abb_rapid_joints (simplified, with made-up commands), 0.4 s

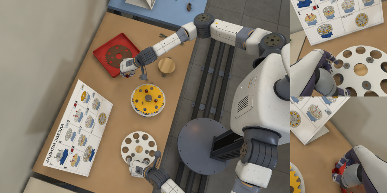R joints 62 27 -76 79 41 -56 42, 664 -88 135, 1 0 -100, 96 27 1, 4, tips 15 34 124, 16 62 126, 7 45 67, -10 41 59, -22 40 53. L joints -2 62 -28 107 36 -34 56, 473 326 56, 6 -34 -94, -99 -17 0, 49, tips 15 -3 124, 15 -90 125, 6 -43 74, -10 -40 66, -22 -39 59. Torso joints 823. Base. Camera 449 434 1321, 7 -34 -94, -96 -29 4
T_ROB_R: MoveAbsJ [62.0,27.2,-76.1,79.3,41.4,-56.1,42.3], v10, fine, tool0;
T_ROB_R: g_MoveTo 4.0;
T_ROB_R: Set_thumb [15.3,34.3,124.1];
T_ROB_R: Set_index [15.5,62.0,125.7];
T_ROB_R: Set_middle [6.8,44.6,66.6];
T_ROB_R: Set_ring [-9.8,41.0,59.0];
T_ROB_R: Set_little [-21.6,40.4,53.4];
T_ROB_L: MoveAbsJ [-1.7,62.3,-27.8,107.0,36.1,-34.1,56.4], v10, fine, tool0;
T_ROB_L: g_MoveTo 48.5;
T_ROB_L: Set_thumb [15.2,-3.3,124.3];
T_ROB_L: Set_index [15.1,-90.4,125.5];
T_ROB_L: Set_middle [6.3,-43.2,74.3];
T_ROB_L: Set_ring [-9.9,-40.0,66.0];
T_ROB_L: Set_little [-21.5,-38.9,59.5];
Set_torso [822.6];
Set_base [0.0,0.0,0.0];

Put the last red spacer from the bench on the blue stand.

T_ROB_R: MoveAbsJ [60.2,24.0,-76.3,92.2,32.2,-70.3,58.2], v300, fine, tool0;
T_ROB_R: g_MoveTo 0.1;
T_ROB_R: Set_thumb [16.0,40.5,122.6];
T_ROB_R: Set_index [16.2,56.6,123.8];
T_ROB_R: Set_middle [6.8,44.6,66.4];
T_ROB_R: Set_ring [-9.9,40.7,59.7];
T_ROB_R: Set_little [-21.2,40.3,54.0];
T_ROB_L: MoveAbsJ [-1.7,62.3,-27.8,107.0,36.1,-34.2,56.4], v10, fine, tool0;
T_ROB_L: g_MoveTo 48.6;
T_ROB_L: Set_thumb [15.2,-3.4,124.3];
T_ROB_L: Set_index [15.1,-90.6,125.5];
T_ROB_L: Set_middle [6.3,-43.3,73.7];
T_ROB_L: Set_little [-21.3,-38.9,59.5];
Set_base [0.1,-0.1,0.0];
